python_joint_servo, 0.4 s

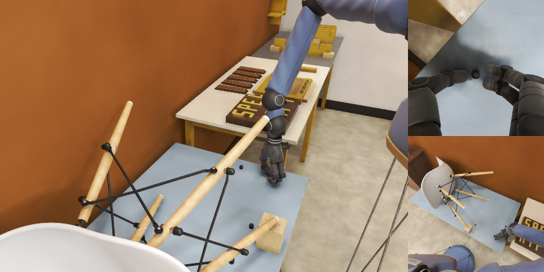R joints 81 83 -140 116 -35 -23 6, 333 -572 8, 0 1 -100, -26 97 1, 28, tips 0 -26 159, 15 24 160, -15 24 160. Torso joints 754. Base. Camera 686 528 889, -5 -86 -51, -100 6 0
arm.servo_j([1.420, 1.450, -2.438, 2.033, -0.606, -0.408, 0.113])
arm.gripper.move(0.028)
arm.move_thumb(0.000, -0.026, 0.159)
arm.move_index(0.015, 0.024, 0.160)
arm.move_middle(-0.015, 0.024, 0.160)
torso.move(0.754)
base.move(0.000, 0.000, 0.000)

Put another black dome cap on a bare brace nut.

arm.servo_j([1.396, 1.444, -2.421, 2.027, -0.597, -0.408, 0.112])
arm.gripper.move(0.027)
arm.move_middle(-0.015, 0.025, 0.160)
torso.move(0.756)
